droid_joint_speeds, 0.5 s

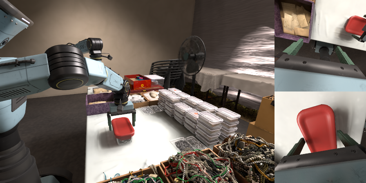R joints 105 9 -126 74 115 -64 146, 517 -62 66, 0 -1 -100, -100 2 0, 110. L joints 109 40 -91 102 107 -98 63, 430 175 257, 0 0 -100, 0 -100 0, 110. Torso joints 153. Camera 396 -669 449, 30 90 -31, 95 -32 -1

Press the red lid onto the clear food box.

[0.25, 0.05, 0.13, 0.03, 0.14, -0.26, -0.05, 0.00, 0.00, 0.00, 0.00, 0.00, 0.00, 0.00, 0.00, 0.00, -0.002]
